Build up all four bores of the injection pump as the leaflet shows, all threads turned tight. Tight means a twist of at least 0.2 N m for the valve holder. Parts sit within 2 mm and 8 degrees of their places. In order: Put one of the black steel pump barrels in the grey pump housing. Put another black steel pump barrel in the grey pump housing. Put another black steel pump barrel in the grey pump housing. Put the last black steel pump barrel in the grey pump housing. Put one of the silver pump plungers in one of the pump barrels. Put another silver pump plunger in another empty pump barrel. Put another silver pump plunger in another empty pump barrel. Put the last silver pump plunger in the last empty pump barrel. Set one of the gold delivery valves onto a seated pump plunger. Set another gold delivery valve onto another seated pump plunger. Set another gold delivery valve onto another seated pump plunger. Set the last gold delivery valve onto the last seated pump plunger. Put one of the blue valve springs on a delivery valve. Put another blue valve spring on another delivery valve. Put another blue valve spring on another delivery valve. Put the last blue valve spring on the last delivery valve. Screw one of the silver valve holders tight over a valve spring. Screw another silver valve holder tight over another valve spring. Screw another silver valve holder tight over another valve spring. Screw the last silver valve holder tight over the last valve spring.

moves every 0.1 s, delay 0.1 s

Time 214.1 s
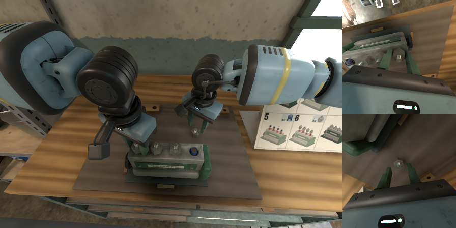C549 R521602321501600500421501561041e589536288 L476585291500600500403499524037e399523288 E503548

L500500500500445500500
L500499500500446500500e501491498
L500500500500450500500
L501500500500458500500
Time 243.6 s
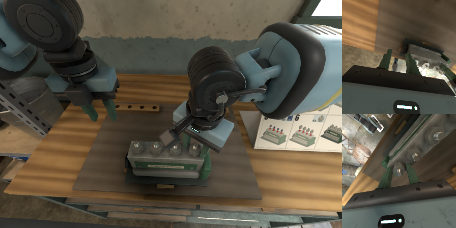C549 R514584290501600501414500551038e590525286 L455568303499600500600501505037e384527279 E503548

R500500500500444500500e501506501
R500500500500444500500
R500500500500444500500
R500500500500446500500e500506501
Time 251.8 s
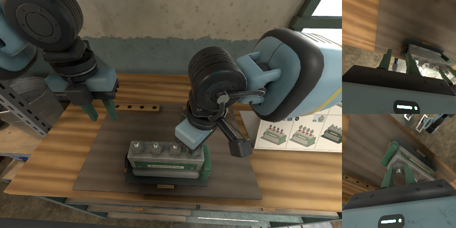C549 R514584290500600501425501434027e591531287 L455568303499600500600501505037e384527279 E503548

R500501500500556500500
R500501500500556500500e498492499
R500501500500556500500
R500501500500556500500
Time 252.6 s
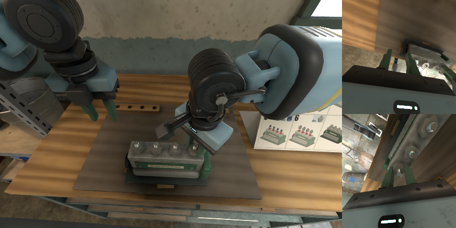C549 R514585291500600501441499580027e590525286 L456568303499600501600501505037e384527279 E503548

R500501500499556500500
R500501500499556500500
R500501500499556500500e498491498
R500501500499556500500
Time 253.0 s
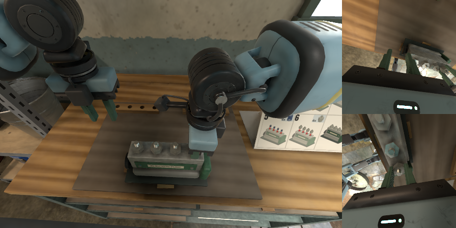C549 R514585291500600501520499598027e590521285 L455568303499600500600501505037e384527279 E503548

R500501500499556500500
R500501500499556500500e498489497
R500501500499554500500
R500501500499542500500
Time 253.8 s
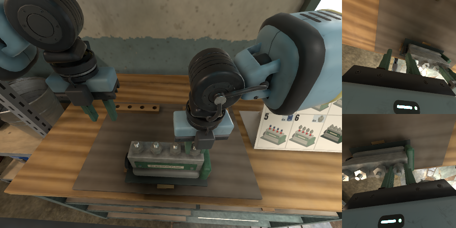C549 R514585291500600501600500501027e588514283 L455568303499600500600501505037e384527279 E503548

R500501500499527500500
R500501500500524500500
R500501500500519500500
R500501500500512500500
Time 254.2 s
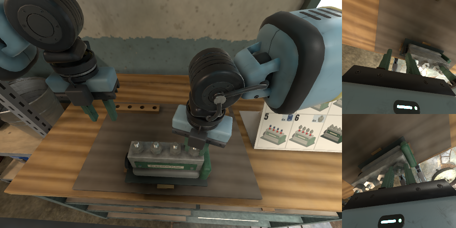C549 R514585291500600501592500461027e588512282 L455568303499600500600501505037e384527279 E503548

hold
hold
R500501500500502500511
hold
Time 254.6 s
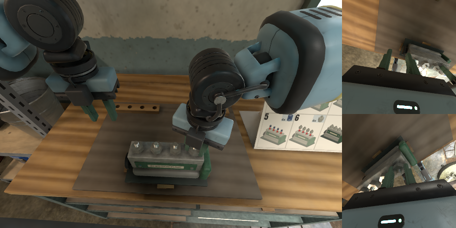C549 R514585290500600501590500456027e588512282 L455568303499600500600501505037e384527279 E503548

hold
hold
hold
hold
R500487500e501492496
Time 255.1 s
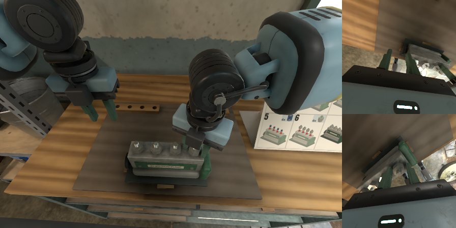C549 R514585290500600501589500454038e588512282 L455568303499600500600501505037e384527279 E503548

R502474500500500500522e504486492
R512468500e514485487
R525469499e525488482
R538476498
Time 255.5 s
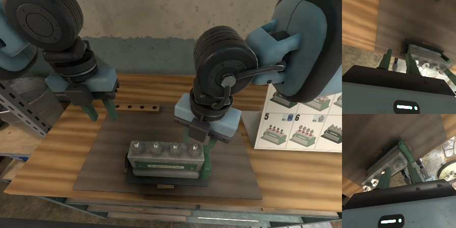C549 R517574290500600501589500454058e594506277 L456568303499600500600501505037e384527279 E503548

R545483497
R547489498
R545492498
R538495498
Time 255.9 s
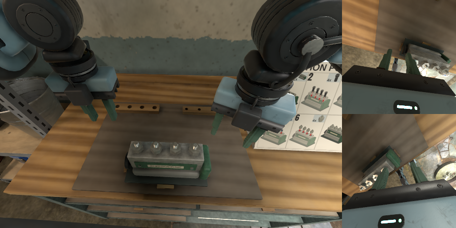C549 R534567290500600501589501454060e608507269 L455568303499600500600501505037e383527279 E503548

R528497498e521504481
R514499500
R504499500
hold
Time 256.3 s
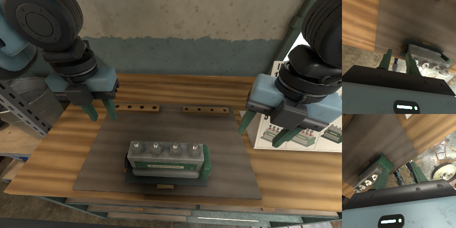C549 R546566289500600501589500454060e618510261 L455568303499600500600501505037e383527279 E503548

hold
hold
hold
hold
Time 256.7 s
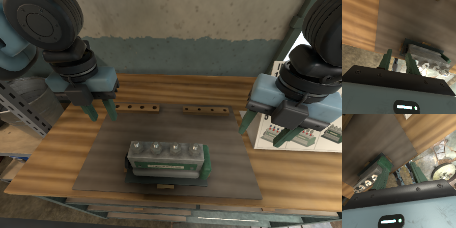C549 R547566289500600500589500454060e618509261 L455568303499600500600501505037e384527279 E503548

hold
hold
hold
hold
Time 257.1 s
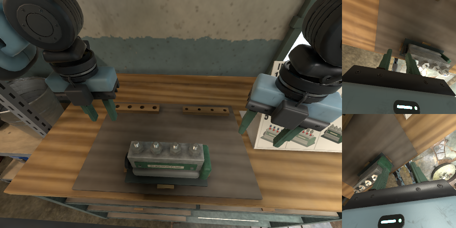C549 R547566289500600500589500454060e618509261 L455568303499600500600501505037e384527279 E503548

done
